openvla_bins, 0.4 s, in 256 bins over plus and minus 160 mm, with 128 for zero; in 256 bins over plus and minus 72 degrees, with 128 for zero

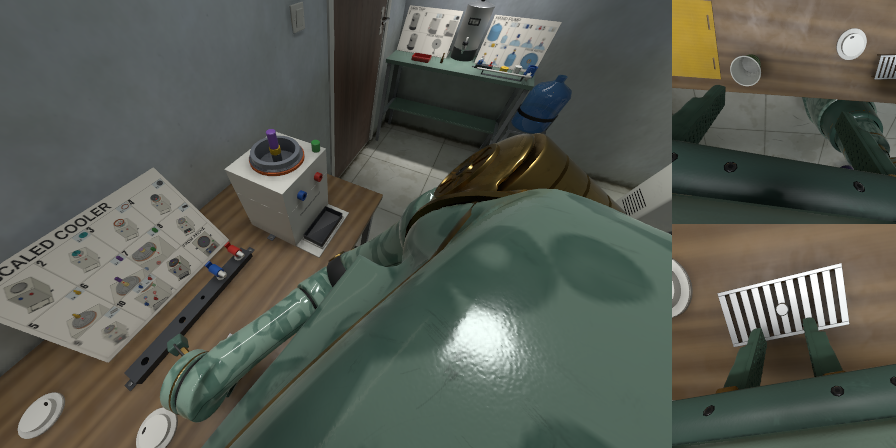R -257 333 503, -27 48 84, 40 -74 55, 38. L -455 391 112, -1 59 81, 61 -64 47, 110. Base. Camera 671, 0 -60 -80

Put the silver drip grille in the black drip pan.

115 134 145 128 128 128 88 128 128 128 128 128 128 255 128 128 128
